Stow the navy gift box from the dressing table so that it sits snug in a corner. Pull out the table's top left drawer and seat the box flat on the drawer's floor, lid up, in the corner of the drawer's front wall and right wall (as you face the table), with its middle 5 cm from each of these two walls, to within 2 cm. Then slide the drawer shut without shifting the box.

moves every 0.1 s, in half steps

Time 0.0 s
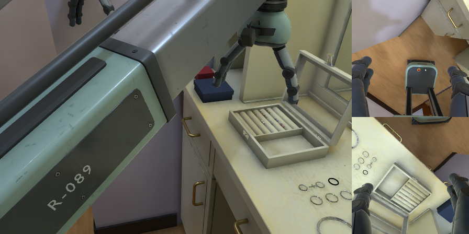C532 R541563376500600500415500553126t500425646i512574647m488574647e525511359 L449553448500600500585500447126t500575645i512426647m488426647e438501428

R500498500t500501500i500499500m500499500 L500498500t500499500i500501500m500501500
R498500504t500505500i500495500m500495500 L503502499t500488500i500512500m500512500
R498500508501502498500 L505508498499498497500t500488500i500512500m500512500
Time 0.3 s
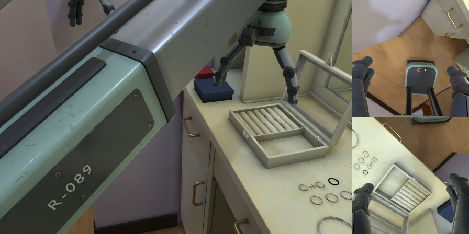C532 R541563376500600500415500553126t500426646i512573647m488573647e525511359 L449553448500600500585500447126t500574646i512427647m488427647e438501428

R495504518504506497500t500504500i500496500m500496500 L511520497499494493500t500490500i500511500m500511500
R494506528506510497500t500504500i500496500m500496500 L519532494498490487500t500493500i500511500m500511500
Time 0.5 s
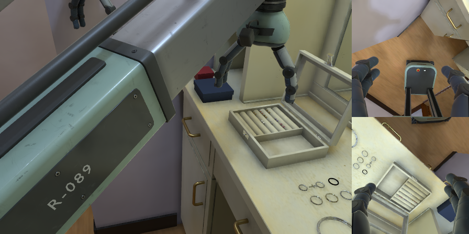C532 R541563377500600500416500553122t500430646i512569647m488569647e525511359 L450553447501600500585499448110t500564646i512437647m488438647e438503428

R488512544508512493500 L527548492497486480500t500494500i500511500m500511500
R486516556512516490500t500505502i500496501m500496501 L534562491497482476500t500494500i500511500m500511500
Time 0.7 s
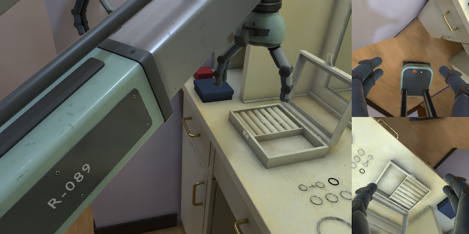C532 R540564379501600502417500556117t500432646i512566647m488566647e524512361 L452557447505600499587496450099t500560646i512444647m488444647e437506427

R485518567513520489500t500501500i500501500m500501500 L540574489496478473500t500494500i500511500m500511500
R483520575516522488500t500506501i500495501m500495501 L544580489495478470500t500493500i500511500m500511500
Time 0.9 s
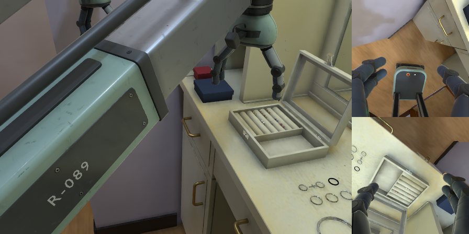C532 R539566386506600506421501561113t500435647i512565647m488565647e521513364 L456564446514599499589487457086t500555646i512452647m488452647e436512426

R483520579516522488500t500498499i500502499m500502499 L547580489494478469500t500492500i500511500m500511500
R480522580516522488500t500504500i500496500m500496500 L547580489495478468500t500491500i500505500m500505500
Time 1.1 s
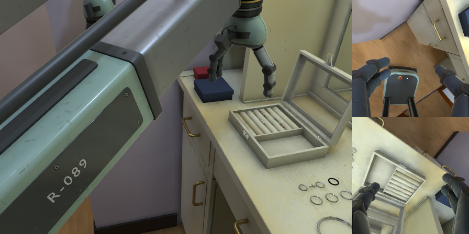C532 R537568393510599510425501567109t500437647i512563648m488563648e518515368 L460571445523597498590478463075t500551646i512459647m488459647e435519425

R481522578516524488500t500497499i500502499m500502499 L545580488496476469500t500491500i500504500m500504500
R481522578516524488500 L545582488496476469500t500491500
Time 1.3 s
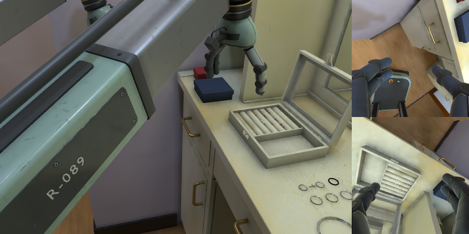C532 R536570400514598513430500572109t500437646i512563647m488563647e514517372 L465578444532595498590469470067t500545646i512461647m488461647e434526424

R483522579516524488500 L546582486495476470500t500501499i500503499m500503499
R483524579516522488500 L546582486495478470500t500491498i500510498m500510498
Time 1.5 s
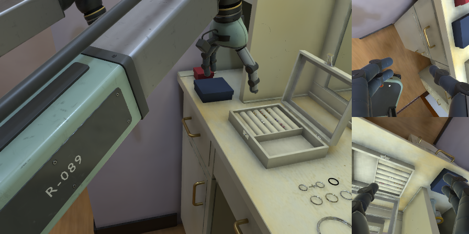C532 R535572407519597516436500577113t500434646i512564647m488564647e511520377 L469585443540592500589461477062t500542646i512463647m488463647e432534422

R483522579516522488500 L546582486495478470500t500496499i500503499m500503499
R480522580516522488500 L546580486496478469500t500488499i500506500m500506500
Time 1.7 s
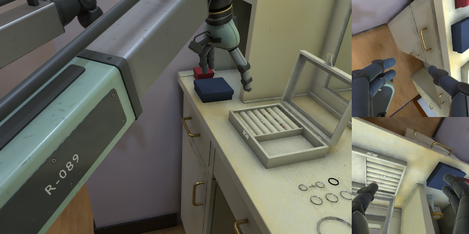C532 R534574412522596518440499580114t500434646i512565647m488565647e507522381 L472591442546589501587455482055t500539645i512467646m488467646e432542419

R480522580516524488500 L545580488496476469500t500501501i500495501m500495501
R480522580516524486500 L545582488496476469500
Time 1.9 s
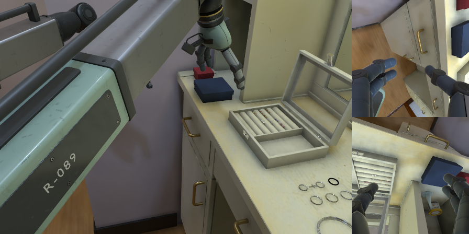C532 R532576421528594521447497585114t500434646i512565647m488565647e504525386 L477600441556583504583445490049t500534645i512468646m488468646e431551417

R480524580516524486500 L549582490495476470500
R483522579516522486500 L553580490495476470500
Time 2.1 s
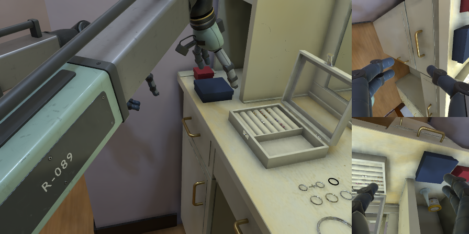C532 R530578428534591523453495588114t500434646i512565647m488565647e500528392 L482607440563578507578437496057t500538646i512464647m488464647e431559414

R484522577516522488500 L556576493495478470500
R483522575515522490500 L557572499496478469500
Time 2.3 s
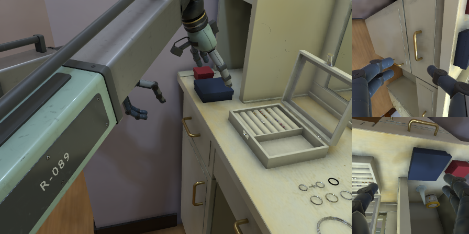C532 R529580435539589525459493591114t500434646i512565647m488565647e496531397 L487614440569572510572431503058t500538646i512463647m488463647e432567412

R485518567513520489500 L556562505497478471500
R486516556512516490500 L552550505497480476500
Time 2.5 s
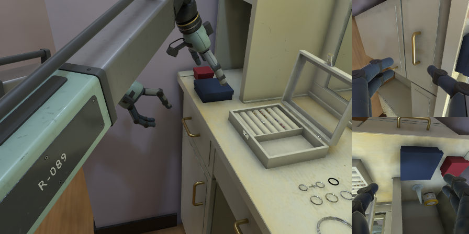C532 R528582441543587526465490593114t500434646i512565647m488565647e493533402 L492620440574566514565425508058t500538646i512463647m488463647e433576410

R489510542508512493500 L543534505496486482500
R494506528506508497500 L529522504498490487500
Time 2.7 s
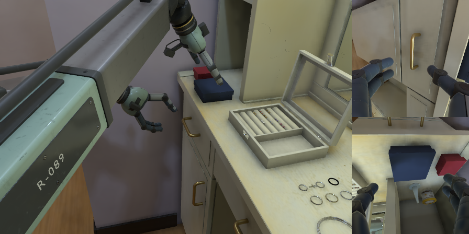C532 R527583446546585526468488594114t500434646i512565647m488565647e491535406 L496623441577561517560421512058t500538646i512463647m488463647e436581410

R496502516504504497500 L517512502
hold
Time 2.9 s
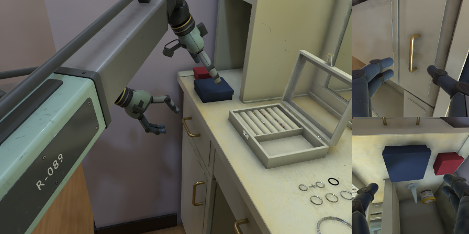C532 R527584447547584526470487594114t500434646i512565647m488565647e490536408 L498625441578559518558419514058t500538646i512463647m488463647e437583409

hold
hold
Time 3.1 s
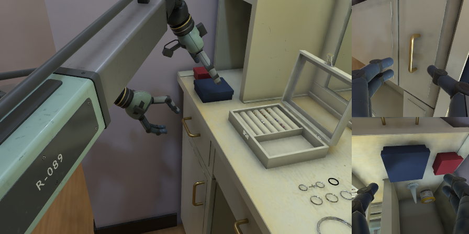C532 R526584448548584527470487594114t500434646i512565647m488565647e490536408 L498625441579559519557419514058t500538646i512463647m488463647e437583409

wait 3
L500496500
R501496498
hold
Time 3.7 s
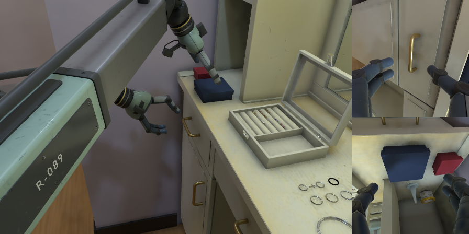C532 R526584448548584527470487594114t500434646i512565647m488565647e490536408 L498625441579559519557419514058t500538646i512463647m488463647e437583409

hold
hold
R502504501 L504502500t500493500i500507500m500507500
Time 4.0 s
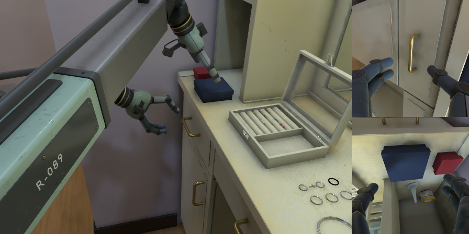C532 R527584448548584527470487594114t500434646i512565647m488565647e490536408 L498625441579559518557419514058t500538646i512463647m488463647e437583409

R504512500 L511506501t500488500i500512500m500512500
R508528502501500498500 L519514503t500488500i500512500m500512500
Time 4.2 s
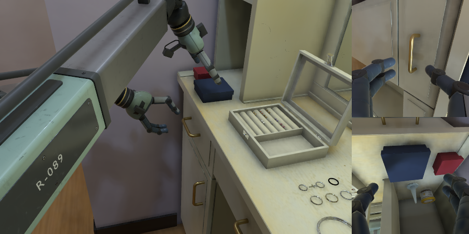C532 R527584448548584527470487594114t500434646i512565647m488565647e490537408 L499625441579559518557419514047t500532646i512469647m488469647e437583410

R514540503t500502500 L526518507t500491500
R515550506501502498500t500506501i500497501m500497501 L532522508t500494498i500504499m500504499
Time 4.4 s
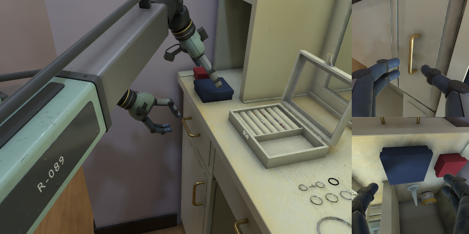C532 R528588448548583527469487594113t500434646i512565647m488565647e491540408 L501627442579559518557419514034t500526646i512475647m488475647e439585410

R514556503501502498500t500502500i500497500m500497500 L534524509t500495500i500504500m500504500
R512556504t500505501i500496501m500496501 L535524507t500495498i500503499m500503499
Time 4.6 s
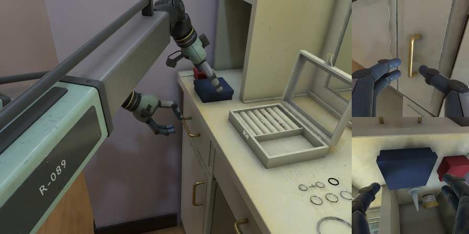C532 R529592449549583527470487595108t500438646i512563647m488563647e492544409 L504629443579559518557419514029t500522645i512477646m488477646e442587411

R509552500t500510501i500492501m500492501 L535524507t500490497i500507498m500507498
R506540501t500498499i500501499m500501499 L534524509t500499500i500501500m500501500
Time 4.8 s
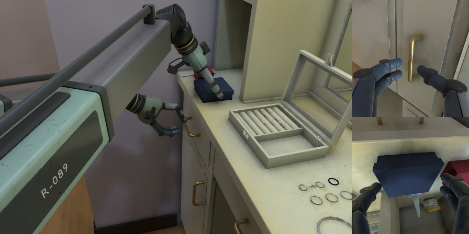C532 R530596449549583527470487595105t500439647i512561647m488561647e492548409 L506631443579559518557419514024t500520644i512478646m488478646e445589412

R505526498t500501500i500498500m500498500 L534524509t500496500i500504500m500504500
R505514496498500504500t500494499i500504499m500504499 L526520507t500502501i500499501m500499501
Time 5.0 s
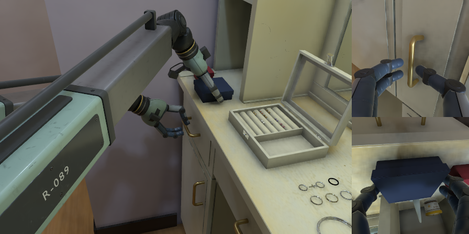C532 R530600449549583527470487595103t500440646i512560647m488560647e493551409 L510633444579559518557419514020t500517644i512481646m488481646e447591413

R504504488496500507500 L520514504501502498500t500497500i500503500m500503500
R508500477495500513500t500496499 Lt500498502i500503501m500503501
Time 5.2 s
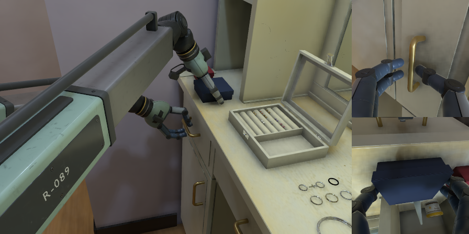C532 R531601448548584526470488595105t500439646i512561647m488561647e494551409 L512635445579559518557419514018t500517644i512481646m488481646e449592414

R511498467495500522500t500497499
R513498459493500526500t500497499 Lt500497501i500504501m500504501
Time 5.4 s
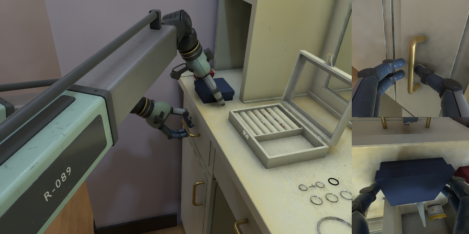C532 R532601446543587525471488595107t500438646i512562647m488562647e496549407 L512635445579558518557419513014t500515646i512484647m488484647e450593414

R514498457491500529500 Lt500495500i500505500m500505500
R514498457492500528500 Lt500494500i500505500m500505500
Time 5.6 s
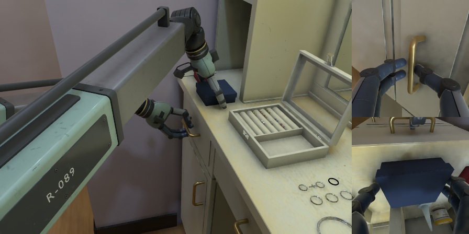C532 R532601442536591522472488595108t500437645i512562647m488562647e501547405 L512635445579558518557419513010t500513646i512486647m488486647e450593414

R513498459494502524500 Lt500497500i500506500m500506500
R511498467497502519500 Lt500500499i500505500m500505500
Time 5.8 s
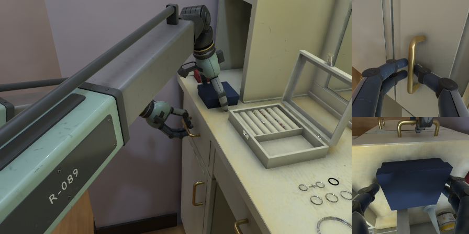C532 R533601439531593521473488595108t500437645i512562647m488562647e506546403 L512635445579558518557419513006t500511646i512488647m488488647e450593414

R508500477498500512500t500506500i500494500m500494500 Li500506500m500506500
Rt500513500i500488500m500488500 L494498499t500496499i500501499m500501499
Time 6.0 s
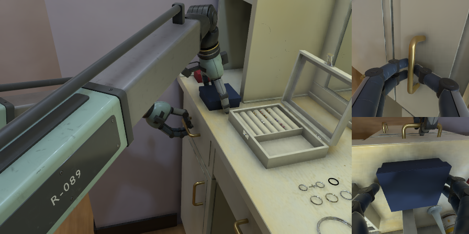C532 R534601436525595519474487596106t500438645i512561647m488561647e508545402 L512635445579558518557419513003t500512646i512492647m488492647e450593414

R500500496498500504500i500488500m500488500 L486498497t500490497i500504498m500504498
Rt500509500i500488500m500488500 L470498493t500485494i500508496m500508496
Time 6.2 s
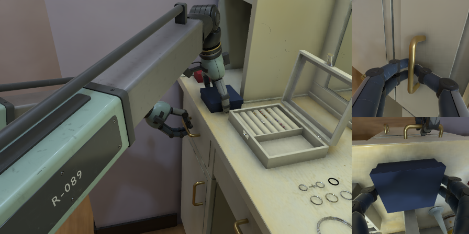C532 R534601435524595519474488596092t500445645i512553647m488553646e509545401 L512635445579558518557419513001t500511646i512493646m488493646e449593414

Rt500497501i500498500m500498500 L454498489t500483492i500511495m500511495
Rt500504502i500494501m500494501 L435498486
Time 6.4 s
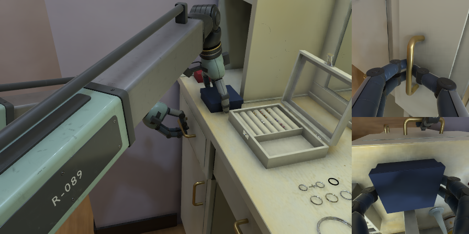C532 R534601436523595518474488596092t500443645i512552646m488552646e509545402 L509635444579558518557419513000t500505644i512496645m488496645e446593413

Rt500513502i500490501m500490501 L419498482i500510495m500510495
R501500498t500517501i500489501m500488501 L409498479t500489494i500509496m500509496
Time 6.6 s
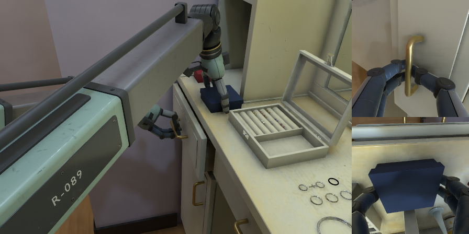C532 R534601436524595518474488596091t500443646i512551647m488552647e509545402 L503635442579558518557419513000t500504643i512496645m488496645e441593412

Rt500520500i500485500m500485500 L403498478
L403496478
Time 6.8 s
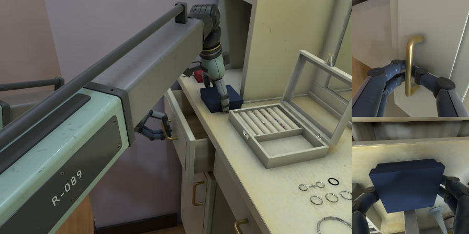C532 R534601435524595518474488596090t500444646i512551647m488552647e509545402 L497636441579558518557419513000t500504643i512497645m488496645e434592409

R500498500 L403496478
R498492499t500517500m500484500 L403496478
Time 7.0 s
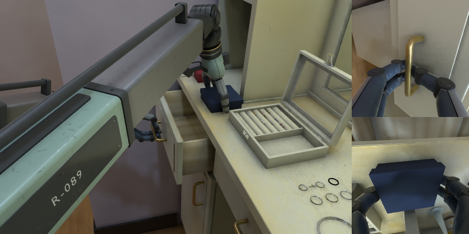C532 R534601435523595518474488596089t500445646i512551647m488552647e509545402 L486635439579558518557419513000t500504643i512496645m488496645e426592407

R496480498 L403498478
R490460497501502498500 L405498479
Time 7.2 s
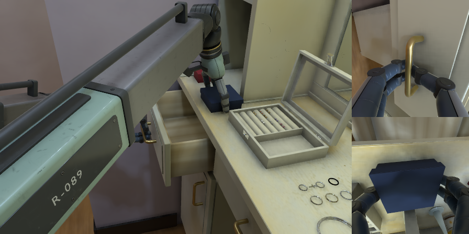C532 R534600435523595518474488596090t500445646i512551647m488552647e509544402 L478636437579558518557419513000t500504643i512497645m488496645e419592404

R484446496501506498500 L409498479
R474446493500518500500 L422496481
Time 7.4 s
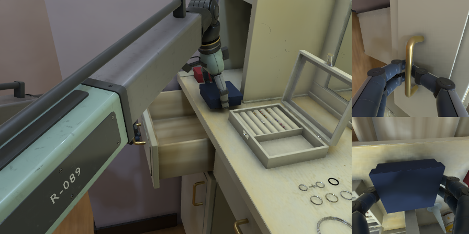C532 R533596435524595518475488596090t500445646i512551647m488552647e508541401 L470636435579558518557419513000t500504643i512497645m488497645e412592402

R467458489500530500500 L434496483
R462474487500540500500 L454498489
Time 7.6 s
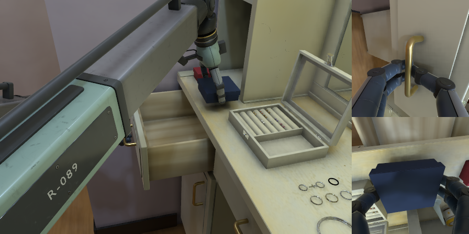C532 R531593435525595517480488597090t500445646i512551647m488552647e505537402 L465635434579558518557419513000t500504643i512497645m488497645e407591400

R463486485500544500500 L468498492t500489494
R465494486500546500500
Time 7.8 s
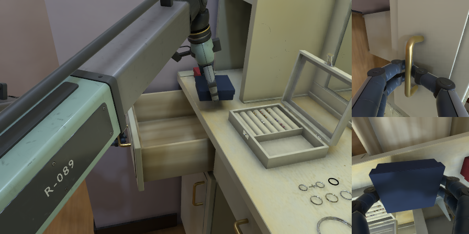C532 R527591433527595513496487599089t500445646i512551647m488552647e501536402 L461636433579558518557419513000t500504643i512497645m488497645e405591400

R465496486500544500500
R464498487500544500500
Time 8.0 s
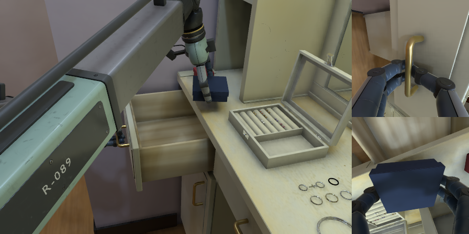C532 R524591432529595510509487599089t500445646i512551647m488552647e498536403 L460636433579558518557419513000t500504643i512497645m488497645e404591399

R464496487500544500500
R464498487500546500500
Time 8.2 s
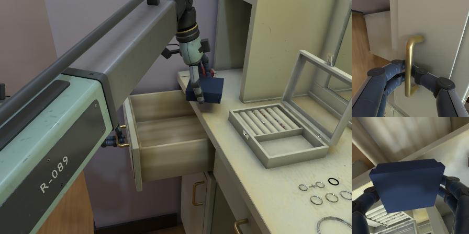C532 R521591431530595506522487597089t500445646i512551647m488552647e495536404 L460636433579558518557419513000t500504643i512497645m488497645e404591399

R465498486500546500500
R464498487500544500500
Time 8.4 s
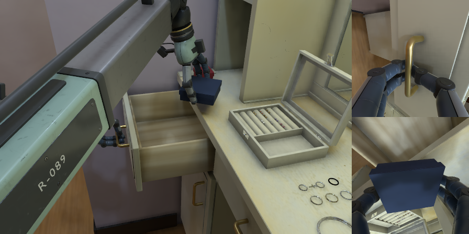C532 R518590429530595502535487593089t500445646i512551647m488552647e492536405 L460636433579558518557419513000t500504643i512497645m488497645e404591399

R466498487500544500500
R466496487500544500500
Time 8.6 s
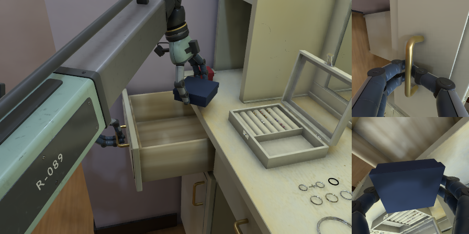C532 R515591428530595498547487587089t500445646i512551647m488552647e489536406 L460636433579558518557419513000t500504643i512497645m488497645e404591399

R465496486500546500500
R465496486500546500500
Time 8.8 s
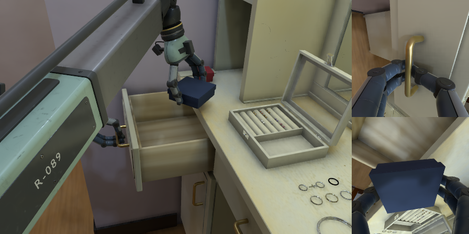C532 R512590427530595494558487580089t500445646i512551647m488552647e487536407 L460636433579558518557419513000t500504643i512497645m488497645e404591399

R465498486499544502500
R464498487499544502500
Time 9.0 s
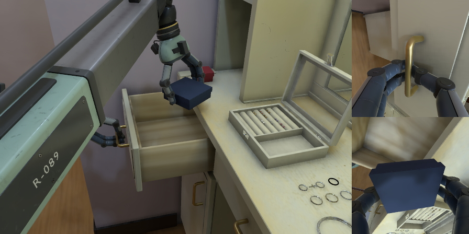C532 R509590426529595490569487571089t500445646i512551647m488552647e485536408 L460636433579558518557419513000t500504643i512497645m488497645e404591399

R465498488499544502500
R466498487500544500500
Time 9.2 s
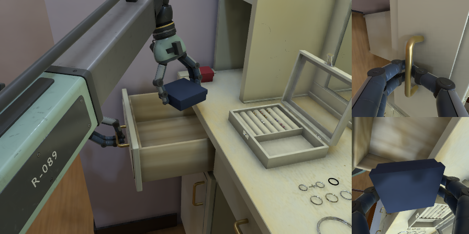C532 R506590425527595486578487562089t500445646i512551647m488552647e483536409 L460636433579558518557419513000t500504643i512497645m488497645e404591399

R466496487500544500500
R465496486500546500500
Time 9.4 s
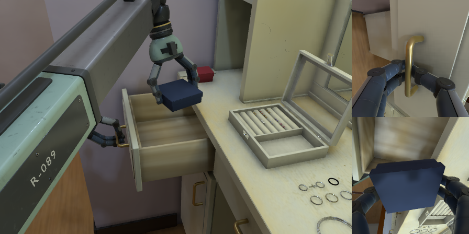C532 R503590423525595483585487551089t500445646i512551647m488552647e482536410 L460636433579558518557419513000t500504643i512497645m488497645e404591399

R466496487500544500500
R470498489500538500500
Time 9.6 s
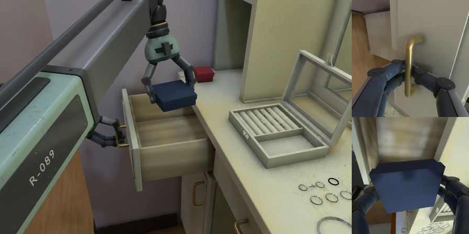C532 R501590423523595480590487542089t500445646i512551647m488552647e481535411 L460636433579558518557419513000t500504643i512497645m488497645e404591399

R478498491500530500500
R488498493
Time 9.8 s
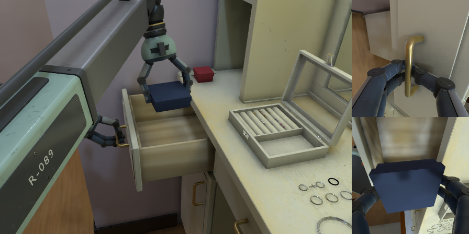C532 R498590421520595477595487529089t500445646i512551647m488552647e480535411 L460636433579558518557419513000t500504643i512497645m488497645e404591399

hold
R498498499499502502500
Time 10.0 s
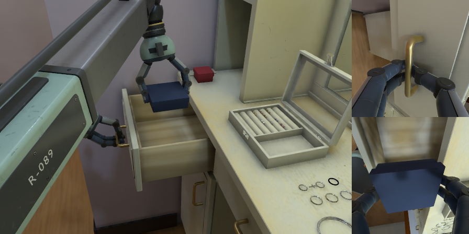C532 R497590421519595477596487526089t500445646i512551647m488552647e480535411 L460636433579558518557419513000t500504643i512497645m488497645e404591399

hold
hold
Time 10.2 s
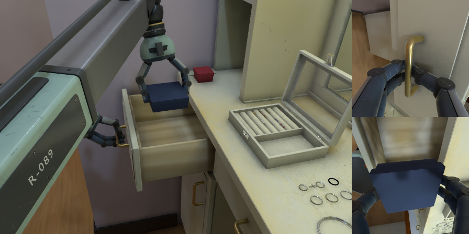C532 R497590421519595476596488526089t500445646i512551647m488552647e480535411 L460636433579558518557419513000t500504643i512497645m488497645e404591399

R504508502500502500500
R507520504
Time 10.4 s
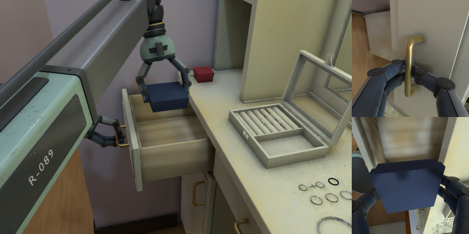C532 R497590421519595476596488526089t500445646i512551647m488552647e480536412 L460636433579558518557419513000t500504643i512497645m488497645e404591399

R511544506500504500500
R512566507
